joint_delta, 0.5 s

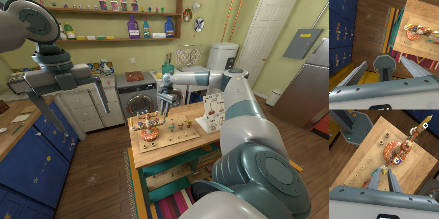R joints 104 68 -111 92 -74 78 105, 574 -481 182, -2 20 -98, 100 9 0, 27. L joints 113 8 -83 91 -66 99 -94, 519 -63 430, 0 0 -100, 0 -100 0, 128. Torso joints 797. Camera 120 -63 677, 59 -55 -59, -68 -73 0

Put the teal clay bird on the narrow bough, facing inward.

R528502516498510541509500 L500500500501500500500500
